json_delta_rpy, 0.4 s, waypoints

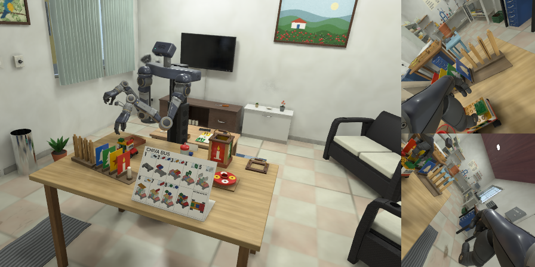R 350 -374 242, 46 -14 -88, 87 28 41, 20, tips 16 22 107, 17 72 108, 6 43 74, -10 40 66, -21 39 59. L 538 43 174, 0 -1 -100, -95 -32 0, 48, tips 15 -15 124, 24 -78 125, 7 -78 125, -10 -40 66, -21 -39 60. Base. Camera 1656 1549 906, -75 -55 -37, -61 79 6

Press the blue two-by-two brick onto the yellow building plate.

{"right": {"position": {"x": 0.0, "y": -0.3, "z": -0.2}, "thumb": {"thumb_x": 0.0, "thumb_y": 0.1, "thumb_z": 0.0}, "index": {"index_x": -0.4, "index_y": 0.4, "index_z": 0.8}, "middle": {"middle_x": 0.0, "middle_y": 0.0, "middle_z": 0.1}, "ring": {"ring_x": 0.0, "ring_y": 0.0, "ring_z": 0.1}, "little": {"little_x": 0.3, "little_y": 0.0, "little_z": 0.1}}, "left": {"position": {"x": -0.5, "y": -0.6, "z": 17.1}, "thumb": {"thumb_x": 0.1, "thumb_y": 0.5, "thumb_z": -0.1}, "index": {"index_x": 0.0, "index_y": -0.6, "index_z": -0.1}, "middle": {"middle_x": 0.0, "middle_y": -0.7, "middle_z": -0.5}, "ring": {"ring_x": 0.0, "ring_y": 0.1, "ring_z": 0.0}, "little": {"little_x": 0.3, "little_y": 0.0, "little_z": 0.0}}, "base": {"forward": -0.1, "left": 0.0, "turn_left": 0.0}}
